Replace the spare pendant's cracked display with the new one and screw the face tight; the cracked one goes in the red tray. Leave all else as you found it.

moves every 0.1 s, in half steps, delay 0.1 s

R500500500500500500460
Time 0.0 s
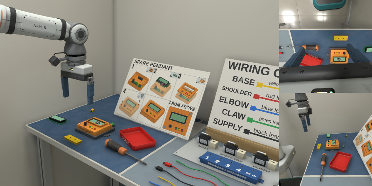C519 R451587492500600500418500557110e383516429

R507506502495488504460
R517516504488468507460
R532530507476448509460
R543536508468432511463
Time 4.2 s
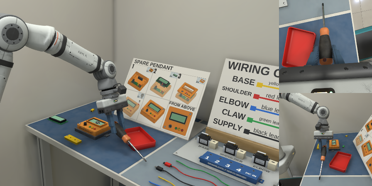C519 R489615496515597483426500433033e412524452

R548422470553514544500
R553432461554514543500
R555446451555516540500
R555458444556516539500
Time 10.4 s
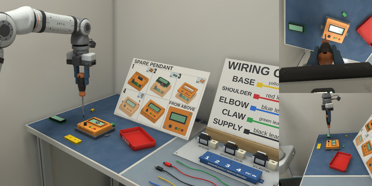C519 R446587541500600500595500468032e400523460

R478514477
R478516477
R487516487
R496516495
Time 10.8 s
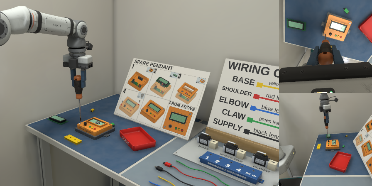C519 R443590537500600500595500468032e398521456

R499514498
hold
R500504500
hold
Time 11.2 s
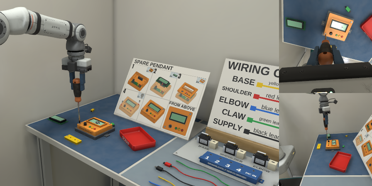C519 R442592537500600500595500468032e397521456

hold
R500504500500452500500
R500504500500406500500
R500504500498388501500
R500504500498386501500
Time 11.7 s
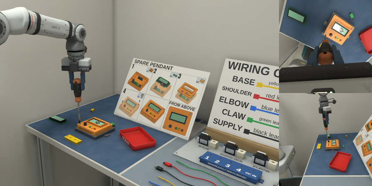C519 R442592536500600500599500512032e397521456

R502504499500386500500
R502504499500386500500
R500504500498386501500
R500502500498386501500
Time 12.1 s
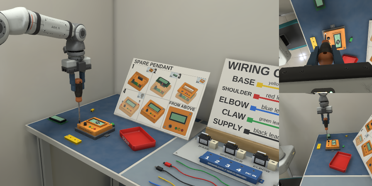C519 R442592536500600500557500582032e398521456

R500502500500386500500
R502502499500386500500
R500502500500386500500
R500502500500386500500
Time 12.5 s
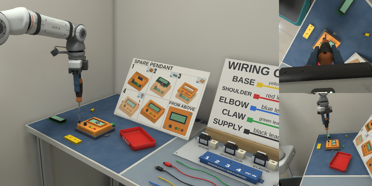C519 R442592536500600500476500597032e398521456

R500502500500386500500
R501502502500386500500
R501502502500388500500
R500502500500388500500
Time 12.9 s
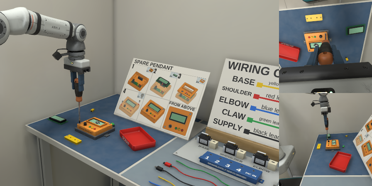C519 R442592536500600500411500546032e398521456

R500502500500386500500
R500502500500386500500
R500502500500386500500
R500502500500386500500
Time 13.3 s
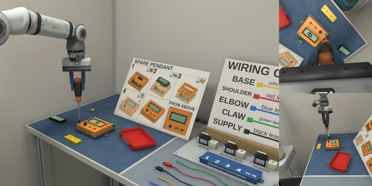C519 R442592536500600500406500465032e398521456

R500502500500386500500
R500502500500386500500
R500502500500388500500
R500502500500388500500
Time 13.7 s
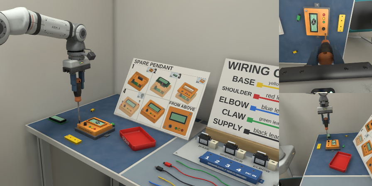C519 R442592536500600500465500406032e398521456

R500502500500386500500
R500502500500386500500
R500502500500386500500
R500502500500394500500
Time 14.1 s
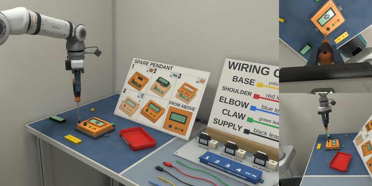C519 R442592536500600500546500411032e397521456

R500496500500432500500
R500490500500484500500
R500488500500546500500
R500494500500594500500
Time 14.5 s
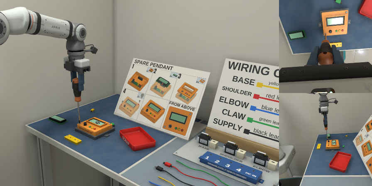C519 R442591536500600500573500431032e397521455

R500498500500614500500
R500500500500616500500
R500500500500618500500
R500500500498618501500
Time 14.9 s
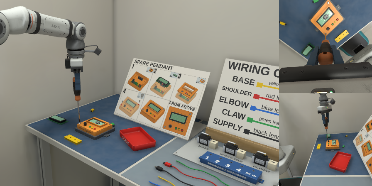C519 R442591536500600500498500400032e397521455

R500498500498618501500
R500498500500618500500
R499500498500620500500
R499500498500620500500
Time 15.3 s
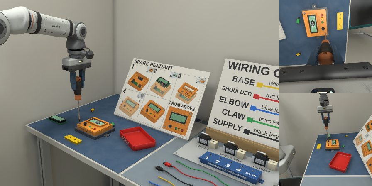C519 R442591537500600500421500438032e397521456

R502498499500618500500
R500498500500618500500
R500500500500618500500
R500500500500618500500
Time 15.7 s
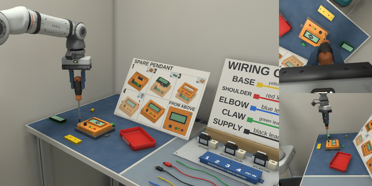C519 R442591536500600500403500523032e397521456

R500500500500620500500
R499498498500620500500
R499498498500618500500
R500498500500618500500
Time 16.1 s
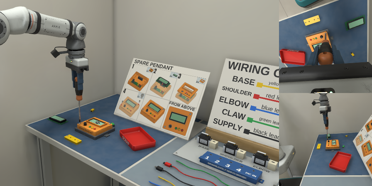C519 R442591536500600500456500590032e397521456

R500500500500618500500
R500500500500620500500
R500500500500620500500
R500500500502610499500
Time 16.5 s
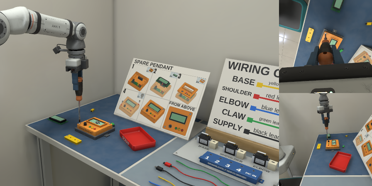C519 R442591536500600499542501591032e398521456

R500506500502568499500
R499510498500516500500
R500508500500456500500
R500504500500408500500
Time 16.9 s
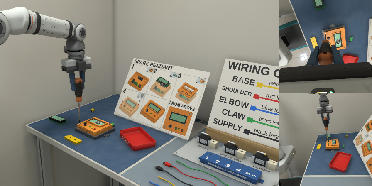C519 R442592536500600500571500571032e398521456

R500502500500384500500
R500502500500380500500
R500502500500380500500
R500502500500380500500
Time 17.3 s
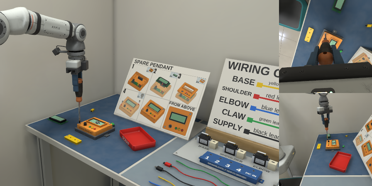C519 R442592536500600500495500600032e397521456

R501502502500380500500
R501502502500380500500
R501502502500380500500
R500502500500380500500
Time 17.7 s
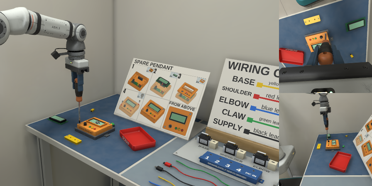C519 R442592536500600500419500559032e398521456

R500502500500380500500
R500502500500380500500
R500502500500380500500
R500502500500380500500
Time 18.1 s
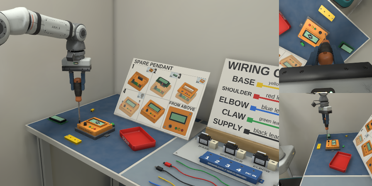C519 R442592536500600500403500475032e398521456

R500502500500380500500
R500502500500380500500
R500502500500380500500
R500502500500380500500
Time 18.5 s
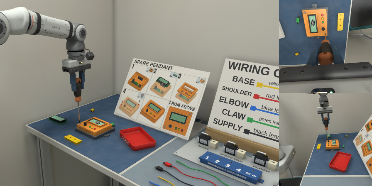C519 R442592536500600500458500409032e398521456

R498502501500380500500
R498502501500380500500
R500502500500380500500
R500502500500388500500
